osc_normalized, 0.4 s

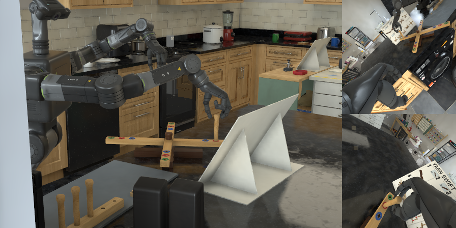R 699 -105 164, 2 0 -100, 98 19 2, 29, tips 15 25 124, 24 69 125, 6 69 125, -10 40 66, -21 39 59. L 407 403 250, 0 -1 -100, -71 71 -1, 49, tips 15 -15 124, 24 -79 125, 7 -79 126, -10 -40 66, -21 -39 59. Camera 685 -1854 625, -9 96 -25, 100 9 1

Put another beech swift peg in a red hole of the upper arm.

[-0.157, -0.271, 0.343, 0.000, 0.000, 0.000, 0.39, 0.000, 0.000, 0.000, 0.000, 0.000, 0.000, 0.000, 0.000, 0.000, 0.000, 0.000, 0.000, 0.000, 0.000, 0.000, -0.001, 0.002, 0.000, 0.000, 0.000, 0.000, -0.04, 0.000, 0.000, 0.000, 0.000, 0.000, 0.000, 0.000, 0.000, 0.000, 0.000, 0.000, 0.000, 0.000, 0.000, 0.000]
